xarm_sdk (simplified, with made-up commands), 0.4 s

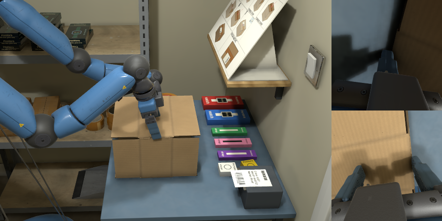R 589 -29 195, 24 14 -96, -1 -99 -14, 94. L 589 187 18, -1 -73 -68, 0 -68 73, 0. Base. Camera 570 -975 834, 5 85 -53, 100 -5 1
right.set_servo_cartesian([589.0, -29.2, 195.1, -171.4, -13.7, -2.5])
right.set_gripper_position(850)
left.set_servo_cartesian([588.5, 187.4, 17.5, 133.2, 0.1, -0.3])
left.set_gripper_position(0)
base.move(0.0, 0.0, 0.0)

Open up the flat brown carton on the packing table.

right.set_servo_cartesian([589.0, 18.8, 189.2, -170.7, -13.6, -2.6])
left.set_servo_cartesian([589.3, 191.4, 17.7, 132.0, -0.1, -0.3])
left.set_gripper_position(13)
base.move(0.1, 0.0, 0.0)
